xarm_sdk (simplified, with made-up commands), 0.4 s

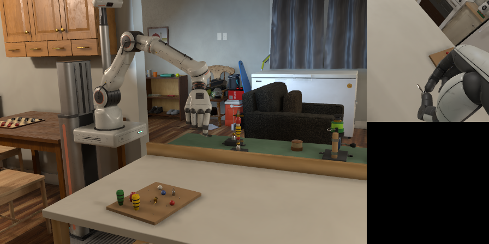R 736 -187 151, 1 -1 -100, 42 -91 1, 0, tips 25 52 155, 26 77 157, 9 63 94, -14 59 84, -31 57 76. Base. Camera 1397 -1550 535, -48 85 -21, 88 48 -3
arm.set_servo_cartesian([735.9, -187.3, 151.3, 179.3, 0.0, 24.5])
arm.set_gripper_position(0)
arm.move_thumb(24.5, 52.3, 154.9)
arm.move_index(26.2, 77.5, 157.1)
arm.move_middle(9.5, 63.1, 93.9)
arm.move_ring(-14.3, 59.3, 83.8)
arm.move_little(-30.7, 57.5, 76.2)
base.move(0.0, 0.0, 0.0)

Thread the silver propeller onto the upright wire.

arm.set_servo_cartesian([724.8, -85.6, 180.0, 180.0, 0.3, 24.6])
arm.move_thumb(25.1, 55.8, 153.4)
arm.move_index(27.2, 74.5, 155.5)
arm.move_middle(9.5, 63.1, 93.8)
arm.move_ring(-14.6, 59.7, 83.5)
arm.move_little(-29.7, 57.4, 76.9)
base.move(0.0, -0.1, 0.0)
